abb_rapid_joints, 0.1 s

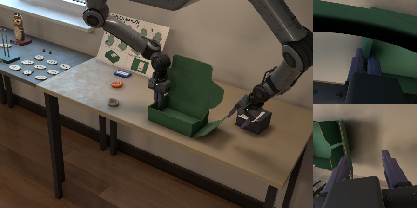R joints -20 54 -32 97 -31 -10 78, 220 -277 123, 16 47 -87, 5 -88 -46, 60. L joints 9 28 -67 85 -36 -57 99, 228 118 61, 0 0 -100, -2 -100 0, 10. Torso joints 749. Base. Camera -1133 -727 973, 73 46 -50, 55 -83 5
T_ROB_R: MoveAbsJ [-20.5,54.1,-32.3,96.7,-31.2,-9.7,77.7], vmax, fine, tool0;
T_ROB_R: g_MoveTo 60.1;
T_ROB_L: MoveAbsJ [9.2,28.1,-66.7,84.5,-36.4,-56.6,99.0], vmax, fine, tool0;
T_ROB_L: g_MoveTo 10.0;
Set_torso [748.9];
Set_base [0.0,0.0,0.0];

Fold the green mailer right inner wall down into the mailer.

T_ROB_R: MoveAbsJ [-8.1,48.0,-38.6,76.1,-42.7,5.4,75.0], vmax, fine, tool0;
T_ROB_L: MoveAbsJ [9.3,27.9,-67.0,84.0,-36.0,-56.3,98.8], vmax, fine, tool0;
T_ROB_L: g_MoveTo 9.2;
Set_torso [749.8];
Set_base [-0.1,0.1,0.0];
